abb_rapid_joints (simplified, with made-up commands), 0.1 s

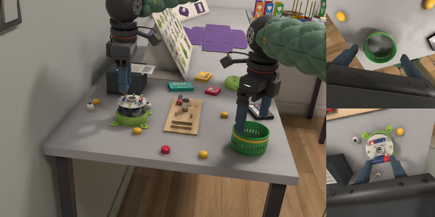R joints 87 21 -90 76 -92 88 62, 914 -15 106, -1 0 -100, 13 99 0, 47. L joints 90 45 -99 126 84 -82 38, 598 119 76, 0 0 -100, -69 -72 0, 108. Torso joints 615. Camera 862 859 474, -5 -89 -45, -100 4 4
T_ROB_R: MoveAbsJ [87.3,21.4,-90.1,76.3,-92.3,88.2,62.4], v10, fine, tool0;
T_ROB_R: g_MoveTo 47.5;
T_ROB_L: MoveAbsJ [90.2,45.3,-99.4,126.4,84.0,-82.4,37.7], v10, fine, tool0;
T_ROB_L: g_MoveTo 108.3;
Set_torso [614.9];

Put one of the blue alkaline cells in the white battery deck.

T_ROB_R: MoveAbsJ [86.7,21.1,-90.4,75.8,-93.1,87.2,62.0], v100, fine, tool0;
T_ROB_R: g_MoveTo 37.6;
T_ROB_L: MoveAbsJ [90.2,45.2,-99.4,126.5,84.0,-82.4,37.8], v10, fine, tool0;
